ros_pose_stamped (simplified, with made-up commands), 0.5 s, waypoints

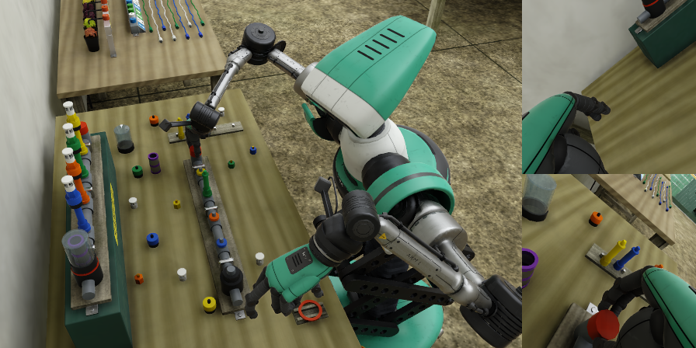R 498 -302 73, 3 -4 -100, 3 -100 4, 26, tips 13 24 124, 24 65 125, 7 65 125, -10 43 56, -22 42 51. L 444 399 273, 0 0 -100, -100 0 0, 96, tips 15 12 123, 24 -105 124, 6 -106 125, -10 -40 66, -21 -39 59. Base. Camera 611 865 1001, -19 -72 -67, -96 27 -1
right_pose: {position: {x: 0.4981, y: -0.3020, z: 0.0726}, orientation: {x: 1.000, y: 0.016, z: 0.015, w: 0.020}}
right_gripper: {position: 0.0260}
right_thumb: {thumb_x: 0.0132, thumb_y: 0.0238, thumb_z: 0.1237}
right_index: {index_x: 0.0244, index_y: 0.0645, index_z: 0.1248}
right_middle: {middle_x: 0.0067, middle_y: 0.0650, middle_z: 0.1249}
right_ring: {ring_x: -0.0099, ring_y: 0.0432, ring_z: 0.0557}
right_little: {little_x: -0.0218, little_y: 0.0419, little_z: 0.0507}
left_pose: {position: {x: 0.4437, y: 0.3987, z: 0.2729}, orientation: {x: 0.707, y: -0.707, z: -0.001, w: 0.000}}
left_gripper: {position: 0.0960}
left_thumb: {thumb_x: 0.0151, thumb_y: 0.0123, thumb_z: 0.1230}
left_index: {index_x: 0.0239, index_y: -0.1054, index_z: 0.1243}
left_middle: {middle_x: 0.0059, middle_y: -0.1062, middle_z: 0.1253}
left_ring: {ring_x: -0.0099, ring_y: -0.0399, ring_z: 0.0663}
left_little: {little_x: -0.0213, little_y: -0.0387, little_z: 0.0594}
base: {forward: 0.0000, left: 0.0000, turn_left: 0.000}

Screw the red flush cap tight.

right_pose: {position: {x: 0.4977, y: -0.3009, z: 0.0742}, orientation: {x: 0.976, y: -0.218, z: 0.007, w: 0.024}}
right_gripper: {position: 0.0112}
right_thumb: {thumb_x: 0.0170, thumb_y: 0.0505, thumb_z: 0.1150}
right_index: {index_x: 0.0218, index_y: 0.0525, index_z: 0.1209}
right_middle: {middle_x: 0.0054, middle_y: 0.0518, middle_z: 0.1191}
right_ring: {ring_x: -0.0100, ring_y: 0.0434, ring_z: 0.0556}
right_little: {little_x: -0.0215, little_y: 0.0419, little_z: 0.0506}
left_pose: {position: {x: 0.4434, y: 0.3992, z: 0.2727}, orientation: {x: 0.707, y: -0.707, z: 0.000, w: 0.000}}
left_thumb: {thumb_x: 0.0150, thumb_y: 0.0120, thumb_z: 0.1231}
left_index: {index_x: 0.0231, index_y: -0.1057, index_z: 0.1242}
left_middle: {middle_x: 0.0060, middle_y: -0.1062, middle_z: 0.1253}
left_ring: {ring_x: -0.0100, ring_y: -0.0400, ring_z: 0.0662}
left_little: {little_x: -0.0210, little_y: -0.0387, little_z: 0.0593}
